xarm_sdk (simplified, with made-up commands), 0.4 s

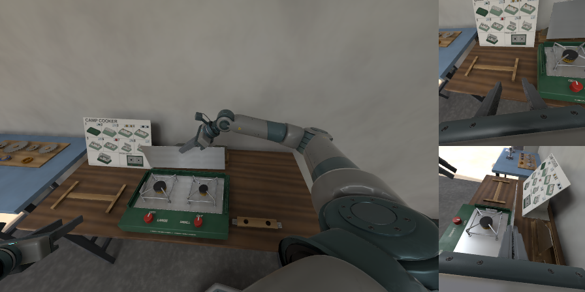R 666 -172 249, 45 62 -64, 81 -58 0, 2. L 580 276 195, 72 -26 -65, -34 -94 0, 52. Base. Head -32 40. Camera 128 -44 717, 65 -40 -65, -52 -85 0
right.set_servo_cartesian([666.0, -171.7, 248.9, 179.7, -49.9, 54.6])
right.set_gripper_position(10)
left.set_servo_cartesian([579.6, 275.8, 194.7, 180.0, -49.8, -20.1])
left.set_gripper_position(345)
base.move(0.0, 0.0, 0.0)
head.move(-31.5, 40.1)

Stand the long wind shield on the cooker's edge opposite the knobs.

right.set_servo_cartesian([666.5, -172.4, 242.2, 179.7, -50.0, 54.6])
right.set_gripper_position(1)
left.set_servo_cartesian([579.5, 275.9, 194.8, 179.9, -49.8, -20.0])
base.move(0.1, -0.2, 0.0)
